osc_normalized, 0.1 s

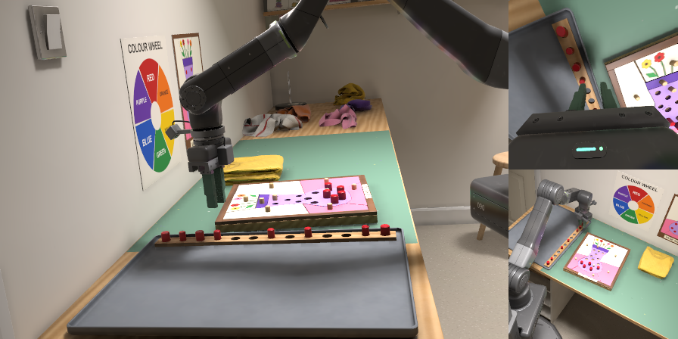R 678 -216 90, 0 0 -100, -53 -85 0, 27. Base. Camera 733 960 420, -12 -97 -23, -98 14 -10

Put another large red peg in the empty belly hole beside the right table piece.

[0.068, 0.029, -0.052, 0.004, -0.003, 0.031, 0.51, 0.000, 0.000, 0.000]
